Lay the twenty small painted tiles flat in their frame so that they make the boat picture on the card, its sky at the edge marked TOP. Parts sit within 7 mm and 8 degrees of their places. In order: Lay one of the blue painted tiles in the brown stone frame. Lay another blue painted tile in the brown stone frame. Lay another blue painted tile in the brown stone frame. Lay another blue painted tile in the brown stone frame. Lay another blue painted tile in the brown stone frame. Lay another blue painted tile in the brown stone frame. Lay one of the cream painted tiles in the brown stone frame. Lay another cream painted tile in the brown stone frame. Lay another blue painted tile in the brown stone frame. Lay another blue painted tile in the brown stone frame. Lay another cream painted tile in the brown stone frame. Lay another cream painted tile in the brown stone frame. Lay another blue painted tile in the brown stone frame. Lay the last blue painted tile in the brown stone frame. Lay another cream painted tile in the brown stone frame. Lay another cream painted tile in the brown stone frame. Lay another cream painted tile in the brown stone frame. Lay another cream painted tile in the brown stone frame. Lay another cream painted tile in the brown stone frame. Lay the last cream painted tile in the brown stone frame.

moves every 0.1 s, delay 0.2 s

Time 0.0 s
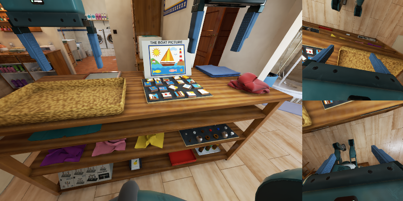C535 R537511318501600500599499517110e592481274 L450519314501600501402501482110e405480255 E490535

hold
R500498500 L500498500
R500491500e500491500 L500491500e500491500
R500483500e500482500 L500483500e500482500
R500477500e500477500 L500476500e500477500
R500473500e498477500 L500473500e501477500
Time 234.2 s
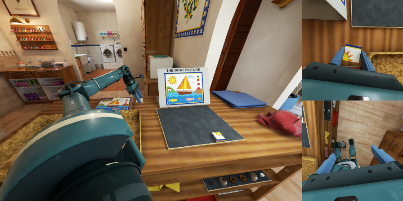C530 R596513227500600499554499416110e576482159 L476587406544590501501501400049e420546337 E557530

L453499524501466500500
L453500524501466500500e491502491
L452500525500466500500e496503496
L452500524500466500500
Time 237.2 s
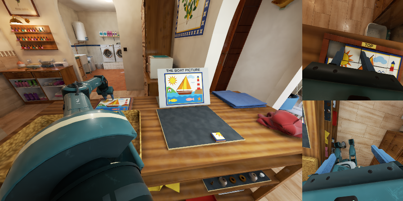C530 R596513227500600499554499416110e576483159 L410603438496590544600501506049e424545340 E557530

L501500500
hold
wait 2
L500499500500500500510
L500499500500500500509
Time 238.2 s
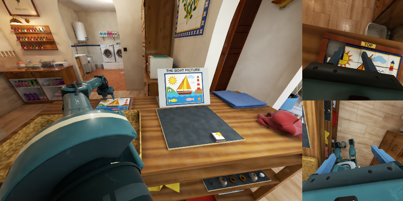C530 R596513227500600499554499416110e576483159 L410603437497590544600501506058e424545340 E557530

L501488499500501499500
L506478496500506499500e493503493
L513470491500512500500
L522467484500521500500
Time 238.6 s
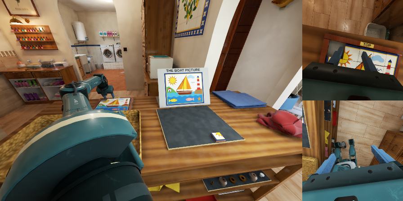C530 R596513227500600499554499416110e576483159 L411598437499590544600500503058e422545338 E557530

L530469478500529501500
L535476475501533500500
L537483474500535500500
L538488473500535500500e492505491
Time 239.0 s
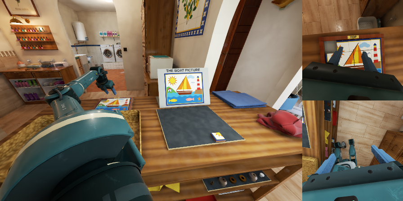C530 R596513227500600499554499416110e576483159 L423586429514590542594501466058e415546331 E557530

L538492472500535500500e495506495
L537496472499535500500e497504495
L537499472499536500500e500504499
L537501471499536500500
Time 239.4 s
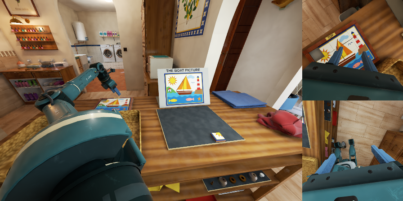C530 R596513227500600499554499416110e576483159 L439582417532590530566502425058e412548328 E557530

L537501471499535500500
L536501471499535500500
L536500471499535500500
L534500471499535500500
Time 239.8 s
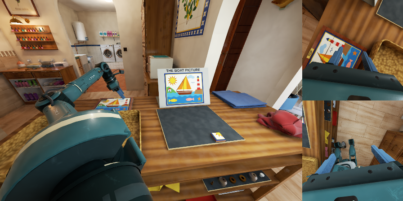C530 R596513227500600499554499416110e576483159 L454582405542590510521502402058e412548329 E557530

L534500470500535500500
L533501471500535500500e509500509
L532501472499534500500e512500512
L532500472499534500500
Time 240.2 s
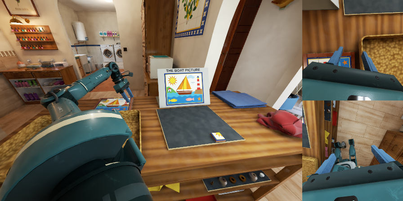C530 R596513227500600499554499416110e576483159 L468582393541591489470502405058e415547332 E557530

L532500471499535500500
L531500472499535500500
L531500473499534500500
L530500473500534500500
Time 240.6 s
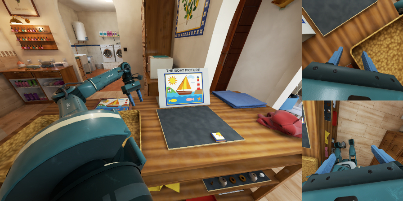C530 R596513227500600499554499416110e576483159 L482582381530590469427501431058e422546338 E557530

L530500473500534501500
L530500474500534501500
L531500474499534500500
L531500475499534500500
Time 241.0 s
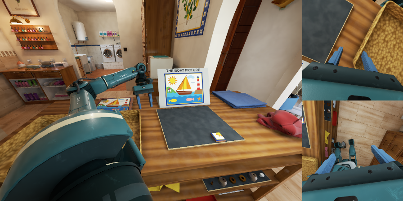C530 R596513227500600499554499416110e576483159 L494582369510591459403500475058e431543345 E557530

L530500475500535500500
L530500476500534500500
L530500476500534500500e537491512
L531500476500534500500e539490511
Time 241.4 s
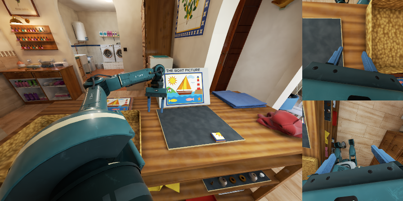C530 R596513227500600499554499416110e576483159 L507582359489590459403500525058e445541351 E557530

L531499477500534500500e542490509
L531500477499534501500
L531500477499534501500e545491504
L531501477500534500500e545483500
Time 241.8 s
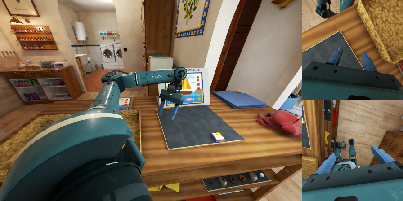C530 R596513227500600499554499416110e576483159 L520582349470590469428499569058e463537355 E557530

L531500478500534500500e544477496
L530500480500532500500e543478493
L528500482500529500500e538485492
L522500486500522500500e529492493
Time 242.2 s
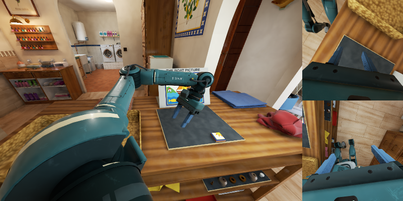C530 R596513227500600499554499416110e576483159 L533582340458590488469499595058e482529354 E557530

L515500490499515500500e519496495
L507500495499507500500
L502500499500502499500
hold
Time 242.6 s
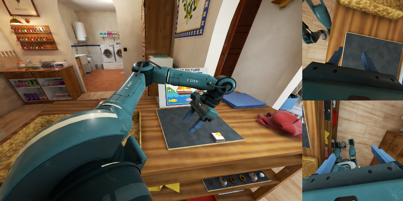C530 R596513227500600499554499416110e576483159 L540582335456590498493499600058e491526352 E557530

L500500500500500500500
L500500500
B501500500
B506497500
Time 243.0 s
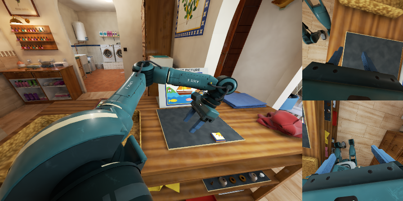C530 R596513227500600499554499416110e576483159 L540582335456590498493499600058e491526352 E557530

B512494500
B513494500
hold
B502499500
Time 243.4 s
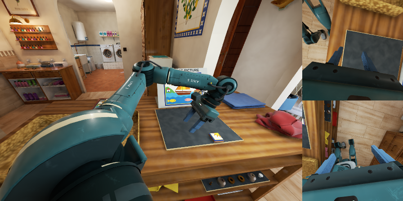C530 R596514227500600499554499416110e576483159 L539582335456590498493499600058e491526352 E557530

B501499500
B502499500
B503499500
B504498500
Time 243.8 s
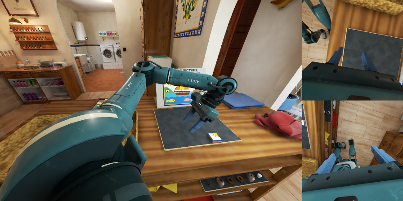C530 R596513227500600499554499416110e576483159 L540582335456590498493499600058e491527352 E557530

B505497500
B506497500
B507497499
B508497499
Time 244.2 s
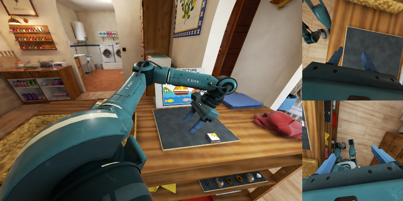C530 R596513227500600499554499416110e576483159 L540582335456590498493499600058e491527352 E557530

B508496500
B509496500
B509496500
B510496500
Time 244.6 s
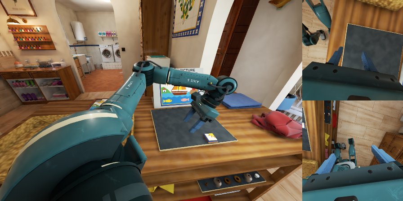C530 R596513227500600499554499416110e576483159 L540582335456590498493499600058e491527352 E557530

B510495500
B510495500
B510495500
B510495500
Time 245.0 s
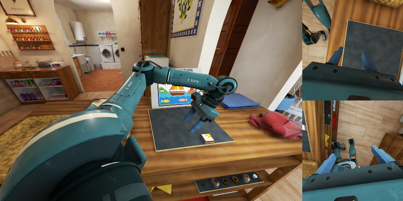C530 R596513227500600499554499416110e576483159 L540582335456590498493499600058e491526352 E557530

B510495500
B509496500
B509496500
B509496500
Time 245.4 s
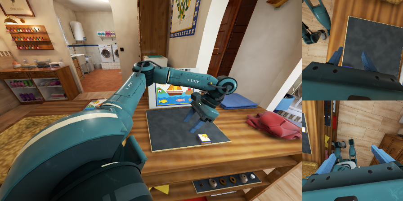C530 R596513227500600499554499416110e576483159 L540582335456590498493499600058e491527352 E557530

B509496500
B508496499
B507496499
B506497500
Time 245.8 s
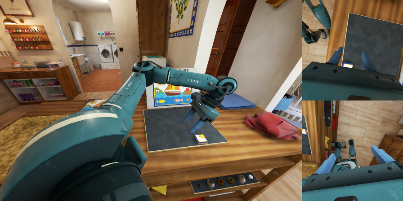C530 R596513227500600499554499416110e576483159 L540582335456590498493499600058e491526352 E557530

B506498500
B505498500
B504498500
B503498500
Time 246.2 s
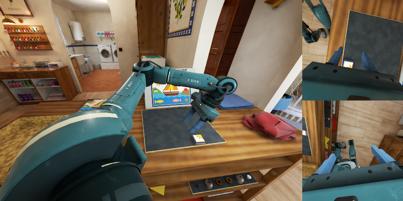C530 R596513227500600499554499416110e576483158 L540582335456590498493499600058e491526352 E557530

hold
B501499500
hold
hold
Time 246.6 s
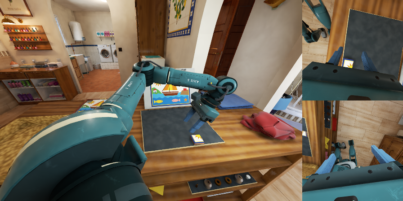C530 R596513227500600499554499416110e576483159 L540582335456590498493499600058e491526352 E557530

B501500500
hold
B502500500
B502499500
B502499500
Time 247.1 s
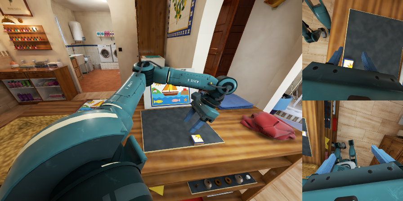C530 R596513227500600499554499416110e576483159 L540582335456590498493499600058e491526352 E557530

B503498500
B503498500
B503498500
B503499500
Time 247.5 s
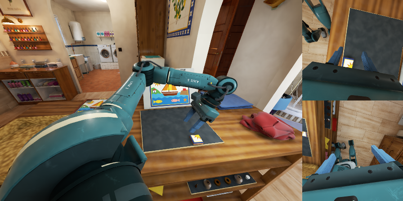C530 R596513227500600499554499416110e576483159 L540582335456590498493499600058e491527352 E557530

B504499500
B504498500
B505498500
B505498500
